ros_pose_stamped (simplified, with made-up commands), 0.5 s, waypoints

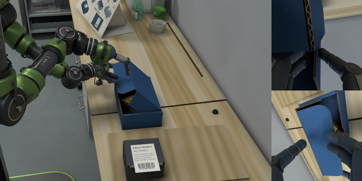R 422 17 198, 57 -1 -82, -80 24 -55, 36, tips 0 -27 145, 12 26 147, -12 26 146. L 485 161 98, 96 -19 -19, 22 95 20, 0, tips 0 9 145, 12 -8 146, -12 -4 144. Base. Camera 224 -1031 922, 19 78 -60, 98 -21 3
right_pose: {position: {x: 0.4221, y: 0.0171, z: 0.1977}, orientation: {x: -0.587, y: 0.753, z: -0.186, w: 0.232}}
right_gripper: {position: 0.0357}
right_thumb: {thumb_x: 0.0000, thumb_y: -0.0271, thumb_z: 0.1454}
right_index: {index_x: 0.0115, index_y: 0.0257, index_z: 0.1467}
right_middle: {middle_x: -0.0115, middle_y: 0.0258, middle_z: 0.1462}
left_pose: {position: {x: 0.4846, y: 0.1615, z: 0.0976}, orientation: {x: 0.151, y: 0.756, z: 0.004, w: 0.636}}
left_gripper: {position: 0.0000}
left_thumb: {thumb_x: 0.0000, thumb_y: 0.0095, thumb_z: 0.1451}
left_index: {index_x: 0.0115, index_y: -0.0078, index_z: 0.1462}
left_middle: {middle_x: -0.0115, middle_y: -0.0041, middle_z: 0.1443}
base: {forward: 0.0000, left: 0.0000, turn_left: 0.000}

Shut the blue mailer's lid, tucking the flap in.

right_pose: {position: {x: 0.4502, y: 0.0326, z: 0.1847}, orientation: {x: -0.655, y: 0.726, z: -0.145, w: 0.153}}
right_thumb: {thumb_x: 0.0000, thumb_y: -0.0277, thumb_z: 0.1454}
right_index: {index_x: 0.0115, index_y: 0.0255, index_z: 0.1466}
right_middle: {middle_x: -0.0115, middle_y: 0.0259, middle_z: 0.1461}
left_pose: {position: {x: 0.4849, y: 0.1622, z: 0.0957}, orientation: {x: 0.152, y: 0.759, z: 0.005, w: 0.634}}
left_thumb: {thumb_x: 0.0000, thumb_y: -0.0005, thumb_z: 0.1421}
left_index: {index_x: 0.0115, index_y: 0.0093, index_z: 0.1372}
left_middle: {middle_x: -0.0115, middle_y: 0.0002, middle_z: 0.1422}
